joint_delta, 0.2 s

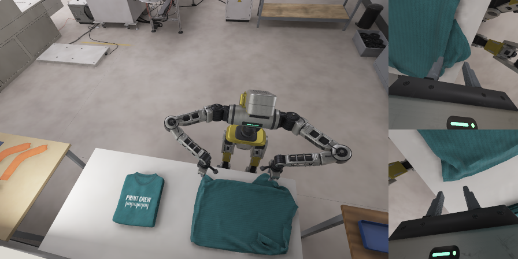R joints 103 62 -125 126 -99 70 -13, 338 -257 136, -1 -4 -100, 97 -23 0, 47. L joints 98 51 -121 137 -105 68 2, 282 171 137, 0 -3 -100, -100 -9 0, 47. Torso joints 479. Base. Camera 876 -134 1391, -57 -17 -81, -21 98 -6

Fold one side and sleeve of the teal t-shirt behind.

R420498511484439455544500 L439476464493407482540500 B500500500
